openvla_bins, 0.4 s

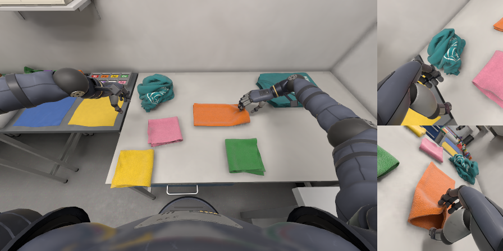R 311 -80 728, -20 54 82, -98 -15 -14, 52, tips 15 17 125, 20 84 124, 4 83 124, -13 77 122, -28 80 109. L -270 -85 577, 0 56 83, -17 82 -55, 46, tips 15 -16 125, 21 -78 126, 4 -78 125, -13 -78 122, -28 -80 110. Base. Head 0 56. Camera 1432, 0 -56 -83

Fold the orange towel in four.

128 128 126 128 128 130 131 128 128 128 129 125 129 129 125 129 128 128 128 128 128 128 128 128 128 128 128 128 123 128 128 128 128 128 128 128 128 128 128 128 128 128 128 128 128 128 128 128 128
